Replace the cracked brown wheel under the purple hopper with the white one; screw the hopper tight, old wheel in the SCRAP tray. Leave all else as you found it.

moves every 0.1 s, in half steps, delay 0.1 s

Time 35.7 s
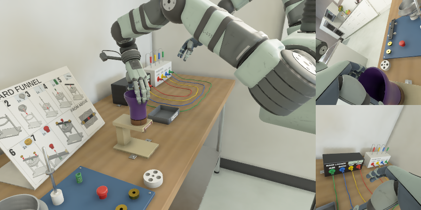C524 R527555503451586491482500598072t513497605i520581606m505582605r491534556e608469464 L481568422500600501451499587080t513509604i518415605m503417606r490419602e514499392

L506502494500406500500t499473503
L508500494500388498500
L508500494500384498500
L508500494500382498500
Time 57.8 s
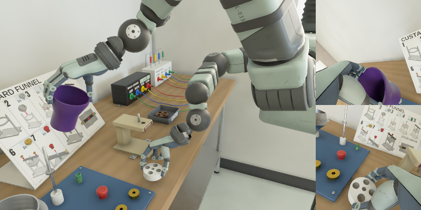C524 R496611379475587457414500551051t512508605i520571605m505571605r492534550e552551447 L450545366458591506579533552079t512508604i517416605m503417606r489418603e524473336

R502496502
Rr500501498
hold
R504496502
R502486506500502500500
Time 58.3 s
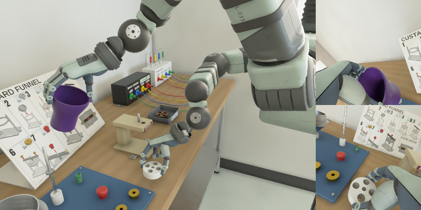C524 R496610379475587458414500551051t512508605i520571605m505571605r492535548e552551447 L449545366458591506579533552079t512508604i517416605m503417606r489418603e524473336

R499474514500504500500r500501500
R496454528500506500500
R492434541500510502500
R489418549500512502500e495452522
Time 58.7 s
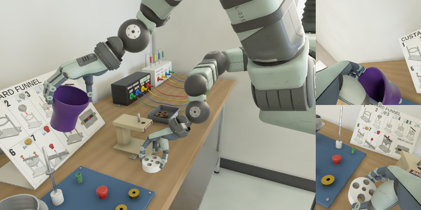C524 R494603383474587458416500554051t512508605i520571605m505571605r492535547e552547450 L449545366458591506579533552079t512508604i517416605m503417606r489418603e524473336

R487410555500512500500e495420522
R485410557500514500500e503398520
R486418561500514500500e511398523
R484440569500512500500e520410531
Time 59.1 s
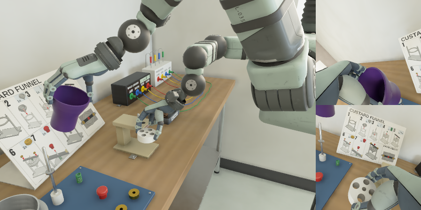C524 R490584396469587461422500562051t512508605i520571605m505571605r492536547e553527455 L449545366458591506579533552079t512508604i517416605m503417606r489418603e524473336

R483466577500512500500e524428533
R477488586500512500500e524456539
R477506584500512502500e519492541
R484512567500510502500e512508533
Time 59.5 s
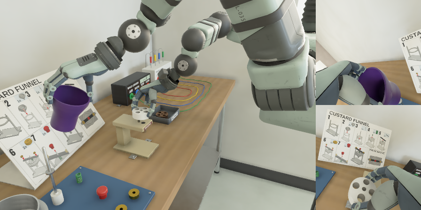C524 R486578411467587464427500568051t512508605i520571605m505571605r492536547e557517461 L450545366458591506579533552079t512508604i517416605m503417606r489418603e524473336

R491508545500506500500
R497504522
R502500506
hold
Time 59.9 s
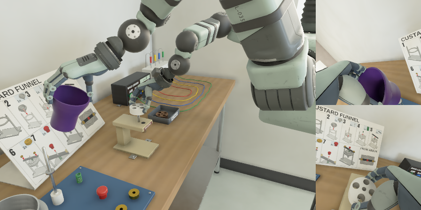C524 R483581422464587465430500572051t512508605i520571605m505571605r492536547e559518466 L449545366458591506579533552079t512508604i517416605m503417606r489418603e524473336

hold
R502500500
R502500498
R502504496500500498500
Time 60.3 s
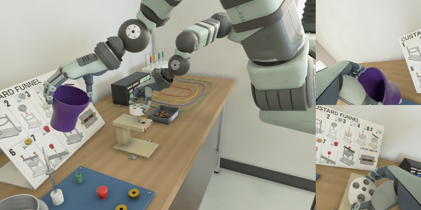C524 R482581421464587465430500572051t512508605i520571605m505571605r492536547e559518466 L449545366458591506579533552079t512508604i517416605m503417606r489418603e524473336

R502506496502500496500
R502512498
R502518498
R502522500 Lt501477503i499510502r501504500
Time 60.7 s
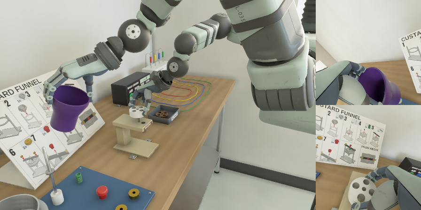C524 R482584421466588466430501572051t512508604i520571605m505571605r492536547e558519465 L450545366458591506579533552079t512508604i517416605m503417606r489418603e524473336

R502524502500500500500
R502526502t503522497r500501499
R502524500
R502514500
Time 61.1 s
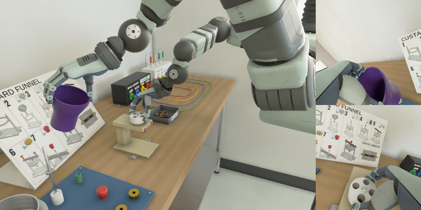C524 R482589421467588466430501572051t512507604i520571605m505570605r492536547e557522465 L450545366458591506579533552079t513508604i517415605m503417606r490418603e524473336

R502508500
hold
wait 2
R502504500t501511499i499495500m500495500
Rt500501500i500500501m500500501 Lt498478503i500511502r501505501
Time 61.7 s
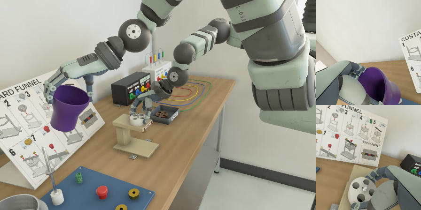C524 R482590421466588466430501572052t513506604i520571605m505570605r492536546e557523464 L450545366458591506579533552079t513508604i517415605m503417606r490418603e524473336

Rt500499500i500501500m500501500
Rm500501500
Ri500501499m500502500
Rt500499500i500502500
Rt500496500i500505500m500507501 Li499510502r500504500
